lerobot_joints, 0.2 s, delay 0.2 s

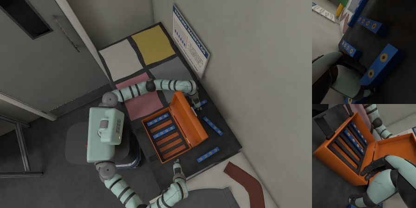R joints 98 74 -32 86 156 -116 -17, 577 -234 162, 26 3 -97, -14 99 0, 44, tips 13 11 105, 18 68 105, 3 68 106. L joints 93 43 -26 60 104 -99 -10, 743 171 22, 16 7 -99, -45 89 0, 19, tips 13 -24 104, 17 -56 105, 3 -56 104. Torso joints 76. Base. Camera 524 -245 1319, -5 33 -94, 100 -6 -7
{"right_j1.pos": 97.8, "right_j2.pos": 73.5, "right_j3.pos": -32.0, "right_j4.pos": 86.1, "right_j5.pos": 156.5, "right_j6.pos": -116.0, "right_j7.pos": -17.3, "right_grip.pos": 54, "right_thumb_x.pos": 13.0, "right_thumb_y.pos": 11.5, "right_thumb_z.pos": 104.5, "right_index_x.pos": 17.6, "right_index_y.pos": 67.6, "right_index_z.pos": 105.5, "right_middle_x.pos": 3.2, "right_middle_y.pos": 67.6, "right_middle_z.pos": 105.5, "left_j1.pos": 92.7, "left_j2.pos": 42.6, "left_j3.pos": -26.2, "left_j4.pos": 59.8, "left_j5.pos": 103.7, "left_j6.pos": -98.6, "left_j7.pos": -9.7, "left_grip.pos": 24, "left_thumb_x.pos": 12.9, "left_thumb_y.pos": -24.0, "left_thumb_z.pos": 103.8, "left_index_x.pos": 17.1, "left_index_y.pos": -55.5, "left_index_z.pos": 104.8, "left_middle_x.pos": 3.1, "left_middle_y.pos": -56.2, "left_middle_z.pos": 104.5, "t1.pos": 76.1, "forward.pos": 0.0, "left.pos": 0.0, "turn_left.pos": 0.0}

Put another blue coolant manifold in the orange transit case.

{"right_j1.pos": 97.8, "right_j2.pos": 73.6, "right_j3.pos": -32.0, "right_j4.pos": 86.2, "right_j5.pos": 156.5, "right_j6.pos": -116.0, "right_j7.pos": -17.3, "right_grip.pos": 54, "right_thumb_x.pos": 13.2, "right_thumb_y.pos": 11.2, "right_thumb_z.pos": 104.5, "right_index_x.pos": 17.6, "right_index_y.pos": 67.8, "right_index_z.pos": 105.5, "right_middle_x.pos": 3.2, "right_middle_y.pos": 67.8, "right_middle_z.pos": 105.5, "left_j1.pos": 93.4, "left_j2.pos": 42.8, "left_j3.pos": -26.1, "left_j4.pos": 59.5, "left_j5.pos": 104.4, "left_j6.pos": -99.4, "left_j7.pos": -9.4, "left_grip.pos": 6, "left_thumb_x.pos": 15.8, "left_thumb_y.pos": -49.1, "left_thumb_z.pos": 93.6, "left_index_x.pos": 17.3, "left_index_y.pos": -37.4, "left_index_z.pos": 97.8, "left_middle_x.pos": 3.4, "left_middle_y.pos": -47.4, "left_middle_z.pos": 101.3, "t1.pos": 76.2, "forward.pos": 0.0, "left.pos": 0.0, "turn_left.pos": 0.0}
